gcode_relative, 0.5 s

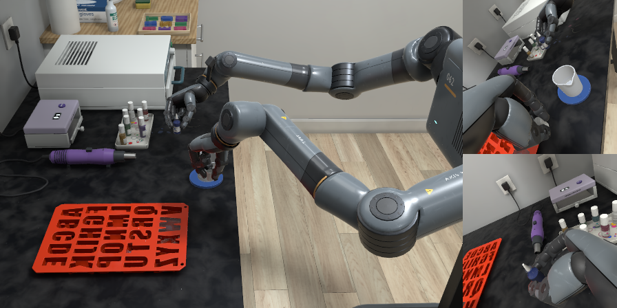R 736 -297 103, 12 85 -51, 95 -25 -20, 5, tips 17 32 123, 25 61 124, 6 45 64, -14 43 56. L 644 -68 109, -1 0 -100, -72 69 1, 6, tips 17 -35 123, 24 -56 125, 6 -58 124, -14 -43 56. Camera 642 875 808, -4 -82 -57, -100 4 2

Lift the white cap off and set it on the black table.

T1 G91 G1 X4.0 Y-16.8 Z-59.5 A0.0 B0.0 C0.0 S0.0
T2 G91 G1 X1.0 Y-0.5 Z-66.9 A0.1 B0.2 C-0.6 S0.0
T2 M100 (thumb) -0.1 3.3 1.3
T2 M100 (index) 0.4 -1.0 -0.1
T2 M100 (middle) 0.0 -1.2 1.1
